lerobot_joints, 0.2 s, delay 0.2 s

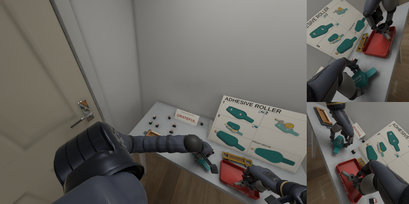R joints 87 37 -112 103 -112 32 -159, 514 -60 870, 0 0 -100, 56 83 0, 0, tips 16 36 124, 16 58 125, 7 45 63, -10 43 56, -22 41 51. L joints 16 29 -37 121 13 -82 35, 465 126 838, 0 0 -100, -98 20 0, 46, tips 13 -14 124, 24 -74 125, 6 -76 125, -10 -43 56, -22 -41 51. Torso joints 711. Camera 101 69 1434, 47 63 -63, 80 -60 0
{"right_j1.pos": 86.7, "right_j2.pos": 37.3, "right_j3.pos": -112.2, "right_j4.pos": 102.9, "right_j5.pos": -112.3, "right_j6.pos": 31.6, "right_j7.pos": -158.6, "right_grip.pos": 0, "right_thumb_x.pos": 15.7, "right_thumb_y.pos": 36.0, "right_thumb_z.pos": 123.9, "right_index_x.pos": 16.5, "right_index_y.pos": 57.5, "right_index_z.pos": 125.2, "right_middle_x.pos": 6.5, "right_middle_y.pos": 44.9, "right_middle_z.pos": 62.9, "right_ring_x.pos": -10.1, "right_ring_y.pos": 42.6, "right_ring_z.pos": 55.6, "right_little_x.pos": -21.8, "right_little_y.pos": 41.5, "right_little_z.pos": 51.1, "left_j1.pos": 15.7, "left_j2.pos": 29.3, "left_j3.pos": -37.3, "left_j4.pos": 120.8, "left_j5.pos": 13.4, "left_j6.pos": -81.7, "left_j7.pos": 35.3, "left_grip.pos": 47, "left_thumb_x.pos": 13.3, "left_thumb_y.pos": -14.4, "left_thumb_z.pos": 124.2, "left_index_x.pos": 23.6, "left_index_y.pos": -74.4, "left_index_z.pos": 125.2, "left_middle_x.pos": 5.9, "left_middle_y.pos": -75.6, "left_middle_z.pos": 124.6, "left_ring_x.pos": -9.9, "left_ring_y.pos": -43.1, "left_ring_z.pos": 56.2, "left_little_x.pos": -21.7, "left_little_y.pos": -41.4, "left_little_z.pos": 50.8, "t1.pos": 711.4}

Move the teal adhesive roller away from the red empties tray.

{"right_j1.pos": 85.6, "right_j2.pos": 36.0, "right_j3.pos": -111.8, "right_j4.pos": 101.1, "right_j5.pos": -113.4, "right_j6.pos": 31.6, "right_j7.pos": -157.2, "right_grip.pos": 0, "right_thumb_x.pos": 16.9, "right_thumb_y.pos": 51.1, "right_thumb_z.pos": 118.8, "right_index_x.pos": 19.1, "right_index_y.pos": 42.2, "right_index_z.pos": 119.1, "right_middle_x.pos": 6.5, "right_middle_y.pos": 44.4, "right_middle_z.pos": 63.1, "right_ring_x.pos": -10.3, "right_ring_y.pos": 42.9, "right_ring_z.pos": 55.2, "right_little_x.pos": -21.4, "right_little_y.pos": 41.5, "right_little_z.pos": 51.2, "left_j1.pos": 19.3, "left_j2.pos": 32.2, "left_j3.pos": -31.6, "left_j4.pos": 125.0, "left_j5.pos": 20.4, "left_j6.pos": -88.2, "left_j7.pos": 34.2, "left_grip.pos": 32, "left_thumb_x.pos": 18.8, "left_thumb_y.pos": -62.6, "left_thumb_z.pos": 106.4, "left_index_x.pos": 20.9, "left_index_y.pos": -50.3, "left_index_z.pos": 118.4, "left_middle_x.pos": 5.3, "left_middle_y.pos": -52.0, "left_middle_z.pos": 115.9, "left_ring_x.pos": -10.1, "left_ring_y.pos": -42.9, "left_ring_z.pos": 56.0, "left_little_x.pos": -21.4, "left_little_y.pos": -41.4, "left_little_z.pos": 50.7, "t1.pos": 711.7}
